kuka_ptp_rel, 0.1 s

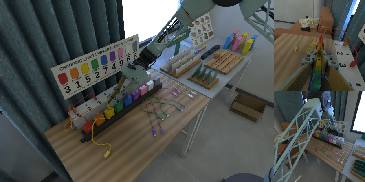R joints -8 56 87 76 63 -138, 898 411 145, -2 87 -49, 100 1 -1, 12. Torso joints 90. Camera 370 715 744, 55 -51 -66, -69 -72 -2

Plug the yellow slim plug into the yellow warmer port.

PTP_REL {A1 0.02, A2 0.07, A3 -0.04, A4 0.01, A5 0.01, A6 -0.04}
GRIP(6.0)
